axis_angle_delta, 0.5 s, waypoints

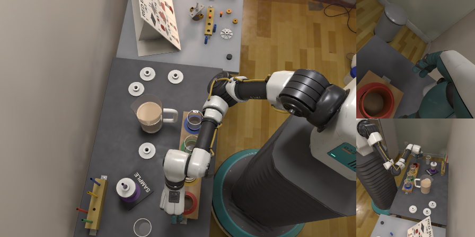R 387 -305 122, 1 -1 -100, 85 53 0, 76, tips 15 1 124, 24 92 125, 6 92 126, -10 40 66, -21 39 60. Base. Camera 479 -233 1275, -29 -21 -93, -59 80 0

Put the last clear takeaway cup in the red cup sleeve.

position: 13.2 -5.2 1.2; rotation: 0.84 0.54 -0.03 0.9; gripper: 7.6; thumb: 0.0 0.0 0.0; index: 0.0 0.0 0.0; middle: 0.0 0.0 0.0; ring: 0.0 0.0 -0.1; little: 0.0 0.0 0.0
base: 0.0 0.0 0.0
